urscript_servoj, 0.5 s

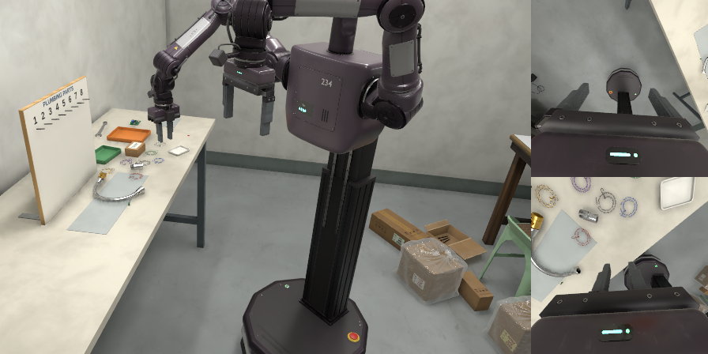R joints 2 121 -40 106 -46 21 9, 307 -555 950, -1 1 -100, -100 -6 1, 32. L joints 151 8 -135 80 -77 64 144, 501 105 1270, 0 0 -100, 0 -100 0, 110. Torso joints 767. Base. Camera 1083 749 1594, -63 -62 -47, -73 68 8
servoj([0.0310, 2.1125, -0.7049, 1.8552, -0.8020, 0.3618, 0.1537]) # right
rq_move(181) # right
servoj([2.6424, 0.1440, -2.3484, 1.4025, -1.3458, 1.1138, 2.5136]) # left
rq_move(0) # left
set_torso([0.767])
set_base([0.000, 0.000, 0.0000])

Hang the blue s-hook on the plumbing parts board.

servoj([-0.2863, 1.8948, -0.6379, 1.5032, -0.6445, 0.3629, -0.4651]) # right
servoj([2.6433, 0.1465, -2.3489, 1.4048, -1.3459, 1.1132, 2.5128]) # left
